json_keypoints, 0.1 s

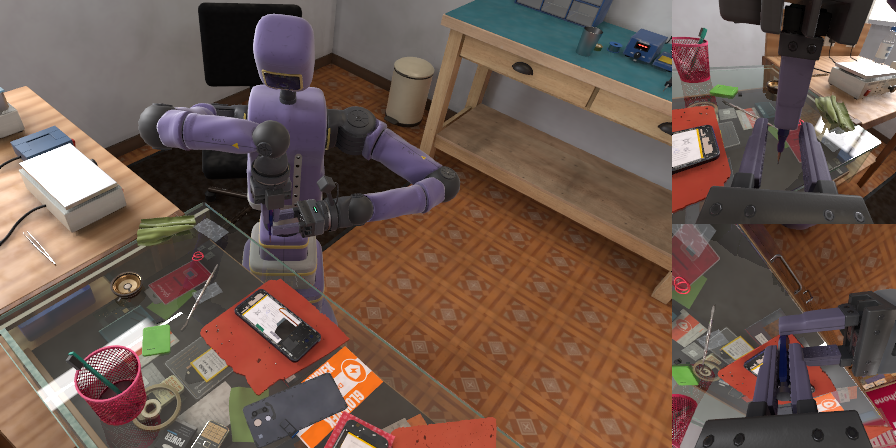R 340 -31 127, 0 -1 -100, -26 97 -1, 9. L 337 -21 103, 26 -97 0, -97 -26 0, 28. Camera 1036 -11 788, -71 11 -69, 7 99 9
{"right": {"points": [339.7, -29.7, 246.9, 344.0, -44.8, 127.1, 336.4, -16.8, 126.8]}, "left": {"points": [306.2, 94.5, 102.9, 314.4, -27.6, 103.0, 360.4, -15.2, 102.9]}}

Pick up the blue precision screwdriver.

{"right": {"points": [340.4, -32.4, 246.4, 343.7, -43.2, 126.5, 338.3, -23.5, 126.3]}}
